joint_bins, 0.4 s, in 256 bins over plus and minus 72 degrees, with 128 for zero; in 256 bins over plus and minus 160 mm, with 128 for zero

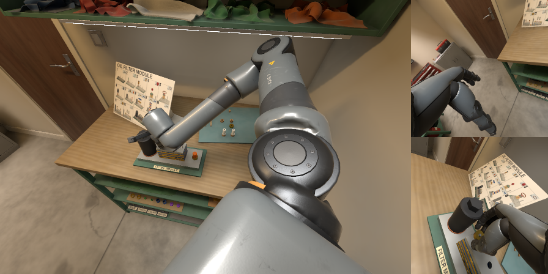R joints 77 81 -104 128 35 -65 111, 536 -244 117, 0 0 -100, 91 -41 0, 25, tips 17 26 124, 25 67 124, 6 67 124, -13 40 66. L joints 20 47 -7 128 39 -97 36, 542 272 254, 0 0 -100, -100 0 0, 96, tips 17 13 122, 29 -106 123, 6 -107 125, -18 -107 121. Torso joints 732. Base. Head -48 48. Camera 103 -59 625, 45 -50 -74, -74 -67 0

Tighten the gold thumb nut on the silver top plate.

128 126 129 127 130 124 133 10 128 134 127 128 125 128 128 124 128 128 129 128 128 128 128 128 128 128 128 255 128 128 128 128 128 128 128 128 128 128 128 128 128 128 128 128 128 128
